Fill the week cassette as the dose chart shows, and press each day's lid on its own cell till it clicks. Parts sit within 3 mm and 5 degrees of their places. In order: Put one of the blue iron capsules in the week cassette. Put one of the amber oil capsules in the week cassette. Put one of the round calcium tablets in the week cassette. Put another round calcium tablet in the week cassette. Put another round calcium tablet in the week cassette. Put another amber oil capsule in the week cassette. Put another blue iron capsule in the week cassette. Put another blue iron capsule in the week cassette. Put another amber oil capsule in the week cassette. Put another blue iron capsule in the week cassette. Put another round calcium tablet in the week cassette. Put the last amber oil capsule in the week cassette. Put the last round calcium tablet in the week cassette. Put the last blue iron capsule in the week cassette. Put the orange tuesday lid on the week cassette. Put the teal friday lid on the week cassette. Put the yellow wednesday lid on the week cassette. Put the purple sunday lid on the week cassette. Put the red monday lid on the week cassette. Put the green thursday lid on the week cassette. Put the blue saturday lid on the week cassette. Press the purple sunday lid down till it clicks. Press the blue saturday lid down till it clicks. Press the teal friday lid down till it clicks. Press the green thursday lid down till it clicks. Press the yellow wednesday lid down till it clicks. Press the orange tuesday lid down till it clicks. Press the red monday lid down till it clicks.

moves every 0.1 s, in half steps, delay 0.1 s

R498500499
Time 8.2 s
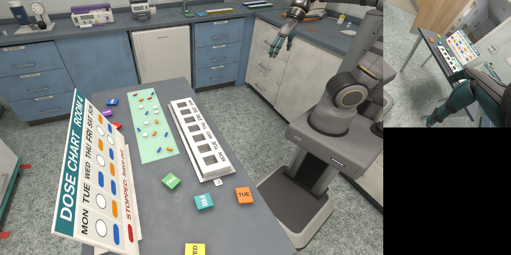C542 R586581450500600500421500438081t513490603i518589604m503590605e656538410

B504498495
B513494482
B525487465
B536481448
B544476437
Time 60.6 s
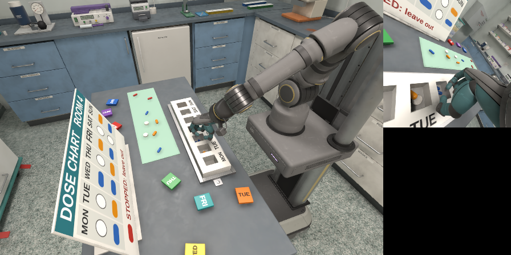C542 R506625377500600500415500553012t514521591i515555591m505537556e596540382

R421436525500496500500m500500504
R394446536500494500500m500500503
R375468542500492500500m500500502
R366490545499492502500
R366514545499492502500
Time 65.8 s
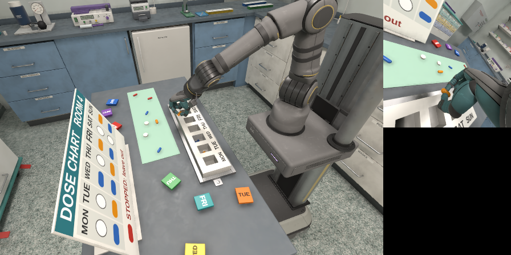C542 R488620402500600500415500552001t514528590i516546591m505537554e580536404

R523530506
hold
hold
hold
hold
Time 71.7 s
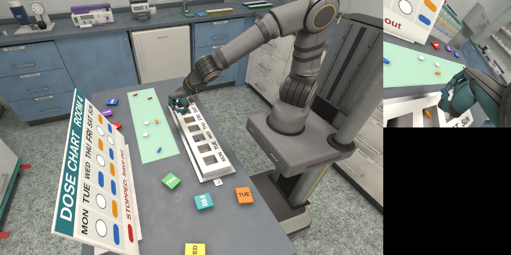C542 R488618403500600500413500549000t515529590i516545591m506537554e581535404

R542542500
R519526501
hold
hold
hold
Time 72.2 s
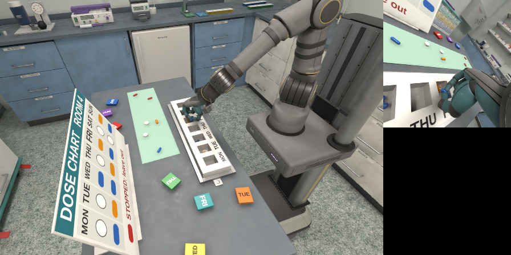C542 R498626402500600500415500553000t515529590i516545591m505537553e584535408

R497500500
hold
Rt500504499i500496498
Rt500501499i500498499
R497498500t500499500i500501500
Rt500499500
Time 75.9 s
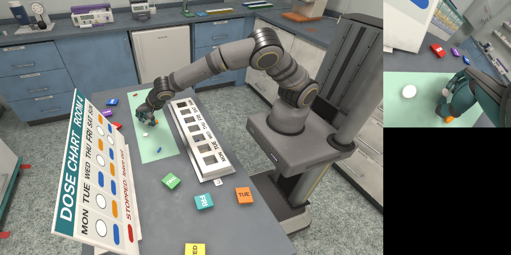C542 R453634406500600500415500553012t514521591i515555592m506536562e548555391

Rt501504500i501495500
Ri501495500
R500500500t500500499i500499499
R500494500t500502498i500497498m500500498
R503484500t500505497i501495497m500500497
R511458495
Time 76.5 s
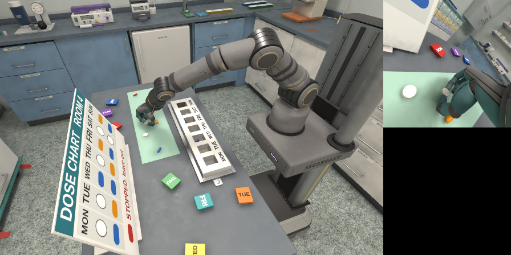C542 R453634406500600500415500553008t515523590i515551591m506536562e548555391

R524436490500498500500t500505499i501494498m500500497
R551424477500494500500t500505499m500500497
R576428465500490500500
R597440456500488500500m500500497
R609456452500486500500
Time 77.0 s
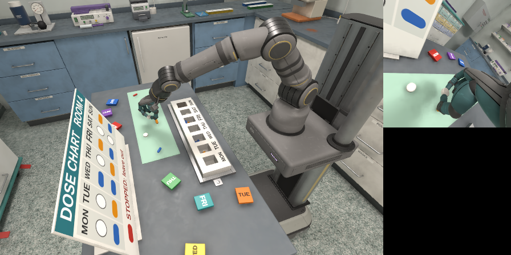C542 R459623403500600500414500551006t514525590i515551592m506537557e557548392

R617472452501486498500
R620488455501486498500m500500498
R621508460500488497500
R615526468500488497500
R601540478500490497500
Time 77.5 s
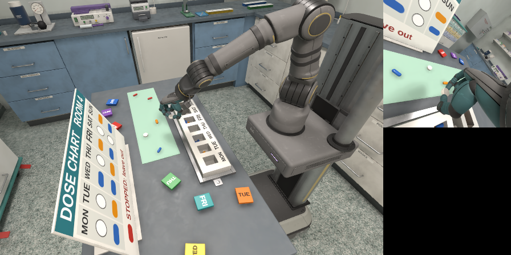C542 R482617394499600500410499543006t514525590i515551592m506537554e577537398

R578546486500492500500i501493497m500501499
R549542493
R524532497
hold
R502508501
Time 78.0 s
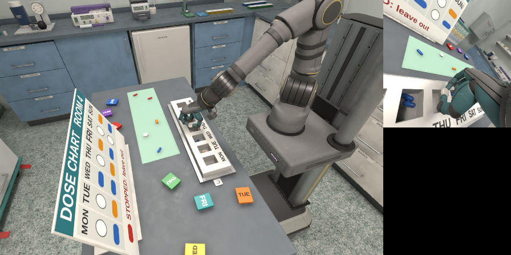C542 R497625391499600500408499538007t514525591i515550592m506537553e584535406

hold
hold
hold
Rt501504498i501495497
R500498500t500501499i500498499
Rt500499500i500501500
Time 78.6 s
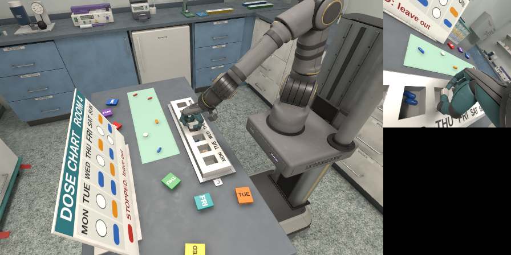C542 R497626391499600500408500538007t514525591i515550592m506538553e584535405

Rt500498500i500501500
Rt500498500i500502500
Rt500497500
Rt499494501i499507500m500500501
R499498502t499494500i499508500m500499505
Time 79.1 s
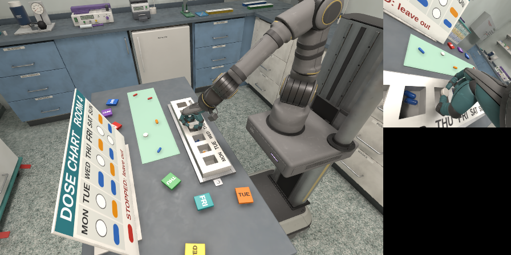C542 R498626391499600500408500538010t515522591i515553592m506538553e584535406

R499494502t499497500m500500505
R496484502501498498500m500500505
R479466509501492498500t500501500m500500505
R457448519500482500500
R439444528498470499500m500500503
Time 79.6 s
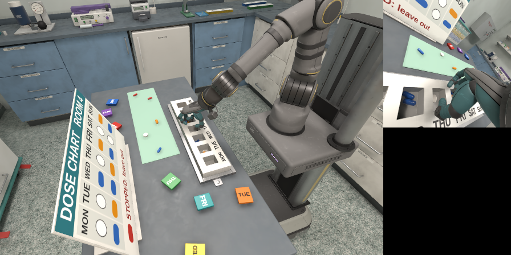C542 R497624391500600500407500537019t514518591i514561592m506537559e584535407

R427452534498458499500
R422470538500452500500
R419484539502450501500
R418500540500448503500
R419510539500448503500
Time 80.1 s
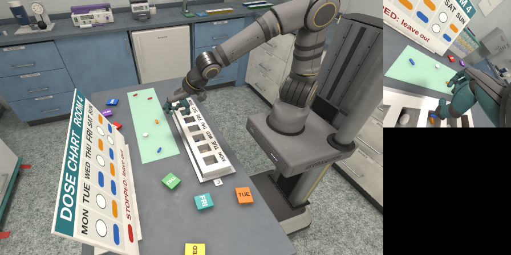C542 R484615398501600500401501512018t514518591i514561592m506537562e580535404

R419522539499448502500
R422528538499448502500
R426532536499452502500
R435532533499460502500
R456528521499474502500
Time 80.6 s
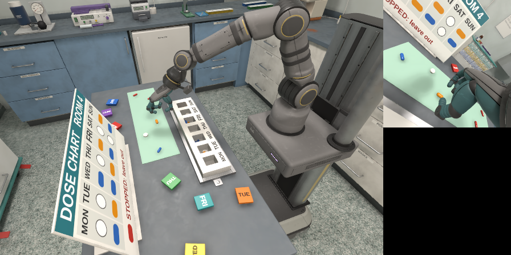C542 R468619405501600501403501477018t514518591i514561592m506537562e563541405

R478524511499486502500
hold
hold
hold
hold
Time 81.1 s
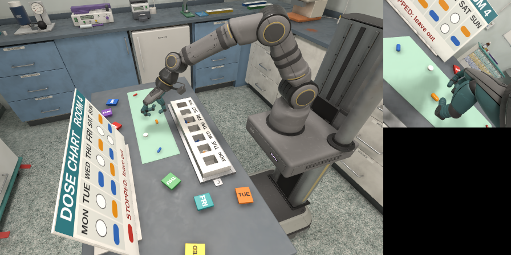C542 R462624408500600500406500466018t514518591i514561592m506537562e556545407

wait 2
R499522502t501505500i501494500
R499544502
R499556502i501494500
R499552502i500494500
R500538500t500501500i500494500
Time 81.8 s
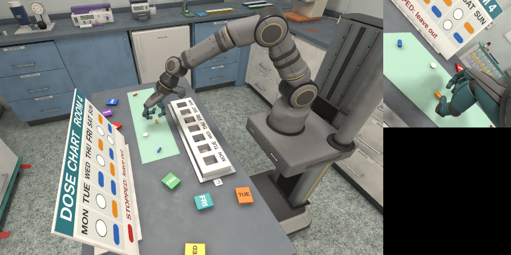C542 R462629408500600500406500466011t514522591i515555592m506537562e554546408

R500526500t500502500i501494500
Rt500503500i501494500
Rt500504500i501494500
Rt500504500i500495500
Rt500502500
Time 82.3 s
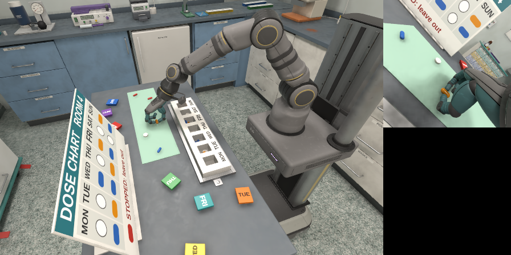C542 R462634408500600500406500466004t515526591i516547592m506537562e552548409

Rt500501498i500498498
R502502501t501503497i501496497m500500498
R502496501t501505496i501494496m500500497
R503482500500498500500t501505498
R511456491500492500500t500506498i501494498m500500497
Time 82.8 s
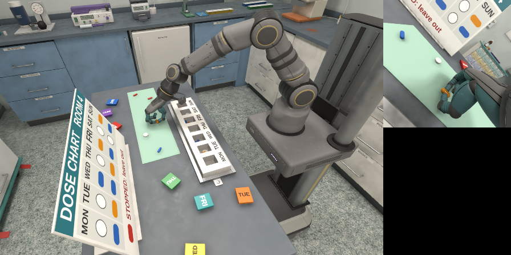C542 R462634408500600500406500466002t515527590i516545591m506537560e552548409

R523434477500484500500
R547420457500478500500m500500497
R570418442500478500500t501506498
R589432433500494500500
R598448434501512498500m500500498
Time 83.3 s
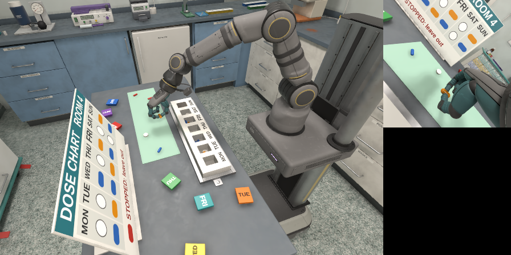C542 R468622403500600500410500457002t514527590i516545592m506537556e561542408

R593470443500532497500
R582486457500542497500
R568502469498548499500i501494496m500500498
R557508479500548500500
R550514484500548500500
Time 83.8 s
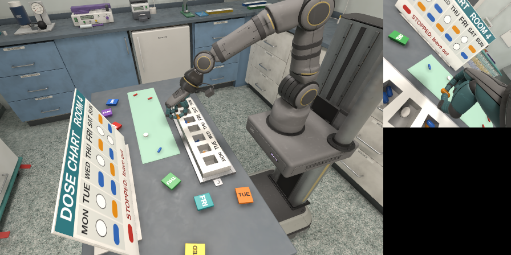C542 R486616392501600501403501474002t514527590i516545592m506537554e581535408

R547516489500550500500
R541520494500550500500
R537522496499550502500
R534524500500550500500
R532526503499550502500
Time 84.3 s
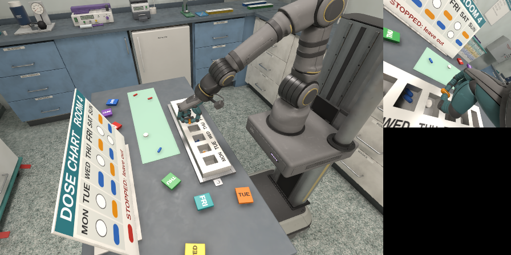C542 R496619390501600500400501507002t514527590i516545591m506537553e588534409

R528524505500546500500
R521522505500538500500
R514520505500526500500
R506518502
R502514501
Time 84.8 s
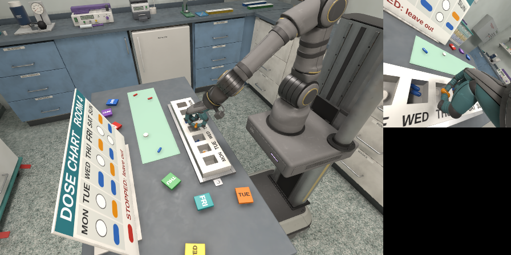C542 R502624390500600500407500536002t514527590i516545591m506537553e588534408

R500508500
hold
hold
hold
Rt501503499i501497498
R497498500t500499500i500499500
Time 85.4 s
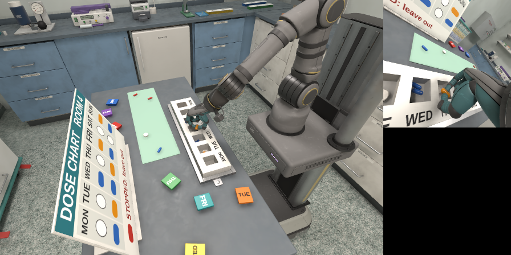C542 R502626390500600500408500538002t514527590i516545591m506537553e587534408

Ri500501500
Rt500498500i500502500
Rt500498500
R500498500t500497500i500503500
R500494500t499493501i498511500m500499503
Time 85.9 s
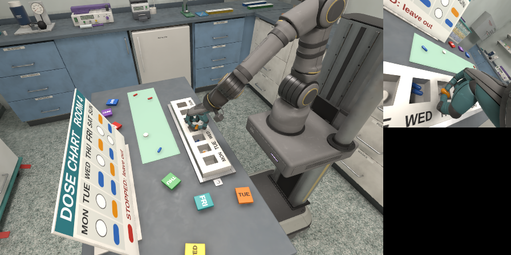C542 R502626390500600500407500538005t515525590i516547592m506537553e587534408

R496484499t499488501i498516499m500499506
R474462499t499491500i498514499m500500507
R448442498t499496500
R412438497t500500499m499500504
R386450496
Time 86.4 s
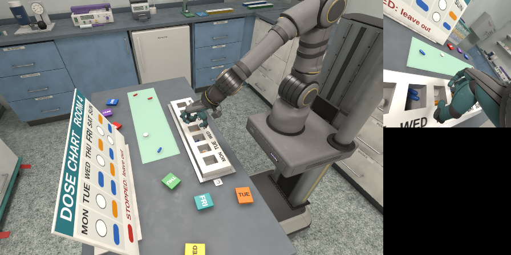C542 R499621390500600500407500538024t514514591i514563591m506537560e587534408

R367474497
R357498498
R356518499
R361534500
R377540501
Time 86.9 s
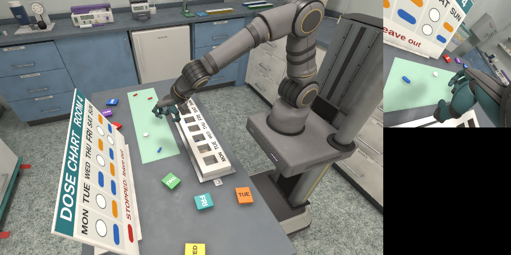C542 R474616389501600500408501538023t514514590i513564591m505536562e569539401

R398540502
R432534503
R464526502
hold
R497506500
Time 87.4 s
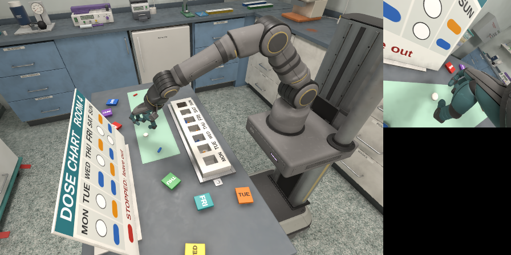C542 R455623389501600500408501538023t514514590i513564591m505536562e552549397

hold
hold
hold
R499522502t500502500i500498500
R499542504t500504500i500495500
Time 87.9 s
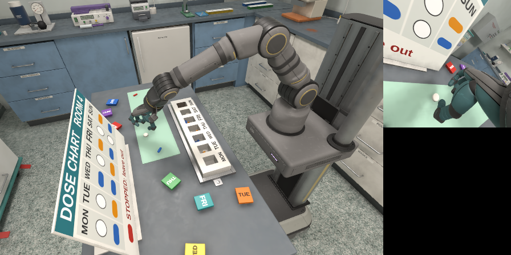C542 R455624389500600500407500538023t514514590i513564591m505536562e552550397

R499556504
R499550504t500503500i500496500
R500538503t500502500i500496500
R500526503t500502500i500496500
Rt500503500i500496500
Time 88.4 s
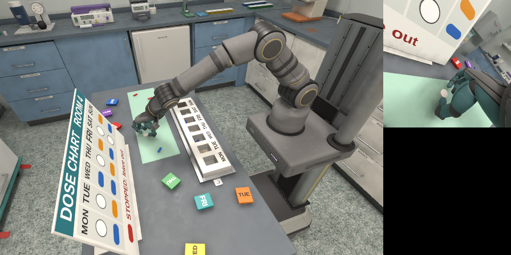C542 R455633389500600500408500538016t514519590i514558591m505536562e549552396

R500506500t500503500i500496500
Rt501504500i501496500
Ri501496500
Rt501503500i501496500
R500500500t500503500i500496501
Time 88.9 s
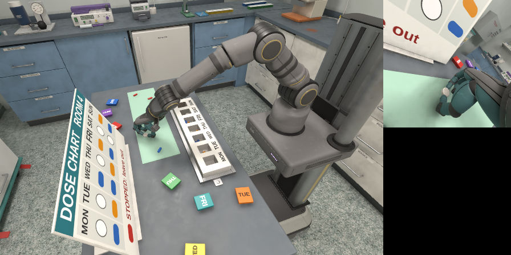C542 R455634390500600500408500538009t515523590i515553591m505536562e549553395

R500494500t500499500i499500500
R501482498t500501499i500498499
R513454492t500504498i501496498m500500498
R525426481t500505498i501495498m500500497
R553416459
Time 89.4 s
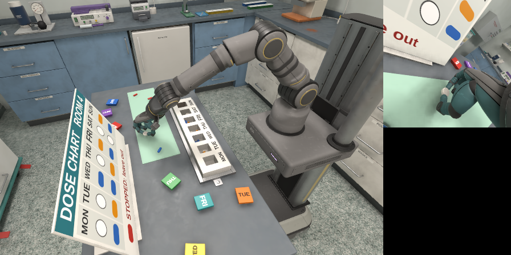C542 R455630389500600500408500538007t515525590i515551591m505536561e550552396

R577424439t501506499i501494498m501500497
R597440421
R607454414t501506498m500500497
R610466409
R612474410
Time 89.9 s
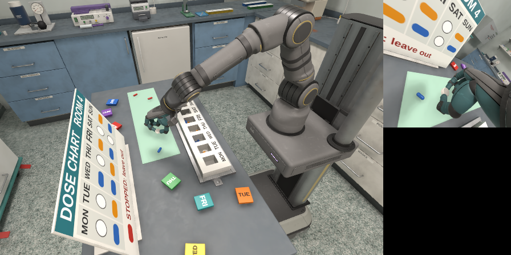C542 R472617375500600500407500538006t515525590i516551592m505536557e564542395

R614484411m500500497
R619496415
R621518426
R620536440
R605552459i501494497m500501499
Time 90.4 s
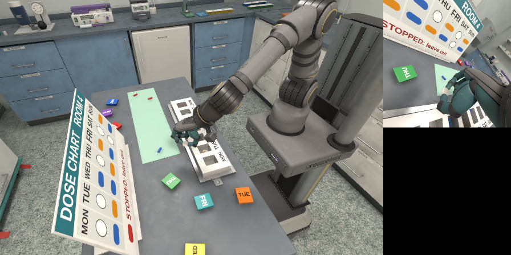C542 R496616358500600500407500538006t515525590i516551592m505536554e576537396

R585558477
R554550489
R527534497
R509518501
R502508501
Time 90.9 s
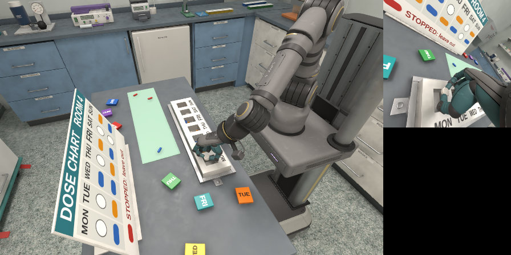C542 R510625354500600500407500538006t515525590i516551592m505537553e580537396

hold
hold
hold
R499498502t500503499i500497498
Rt500500501i500499500
Rt500499500i500501500
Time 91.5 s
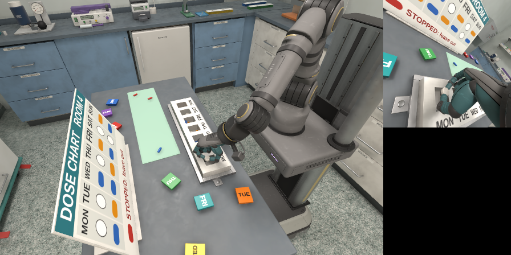C542 R510626354500600500407500538006t515525590i516551591m505537553e580537395

Rt500498500i500502500
Rt500498500i500502500
R499498502t500497501i500503500
Rt499494501i499507500m500499504
Rt499497500i499506500m500499506
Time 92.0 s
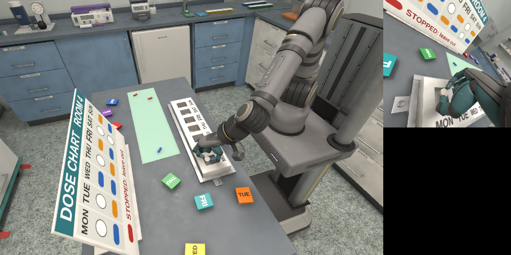C542 R510626354500600500407500538011t515522591i515554592m505537553e580537395

R499494502m500500507
R495486504t500500499m500500505
R479464512500498500500m500500504
R456444521
R428438533
